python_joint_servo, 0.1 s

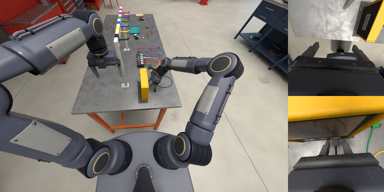R joints 12 47 23 86 -7 49 -82, 536 -75 36, 0 52 -85, 100 1 0, 40. L joints -24 14 -1 86 -18 89 25, 420 150 273, 0 0 -100, 0 -100 0, 110. Torso joints 484. Camera 43 -5 634, 54 -4 -84, -7 -100 0
right.servo_j([0.205, 0.819, 0.395, 1.498, -0.114, 0.854, -1.434])
right.gripper.move(0.040)
left.servo_j([-0.423, 0.245, -0.018, 1.493, -0.317, 1.548, 0.436])
left.gripper.move(0.110)
torso.move(0.484)

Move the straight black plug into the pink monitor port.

right.servo_j([0.210, 0.808, 0.398, 1.498, -0.111, 0.866, -1.436])
